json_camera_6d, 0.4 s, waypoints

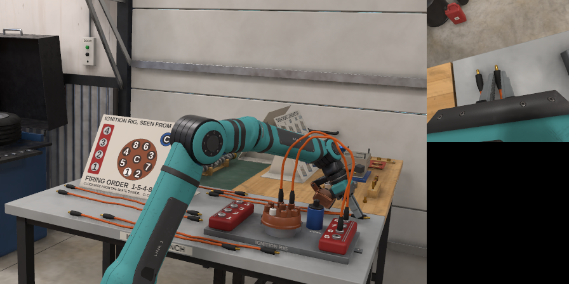R 478 236 1634, 47 88 -8, -43 15 -89, 14. Base. Camera 539, 5 -98 -18
{"arm": {"position": [0.478, 0.236, 1.634], "rotation": [0.772, -0.452, -0.447, -0.429, 0.148, -0.891], "gripper": 0.014}, "base": [0.000, 0.000, 0.000]}

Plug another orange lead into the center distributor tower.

{"arm": {"position": [0.392, 0.134, 1.605], "rotation": [0.620, -0.219, -0.753, -0.758, 0.082, -0.648], "gripper": 0.000}, "base": [0.000, 0.000, 0.000]}
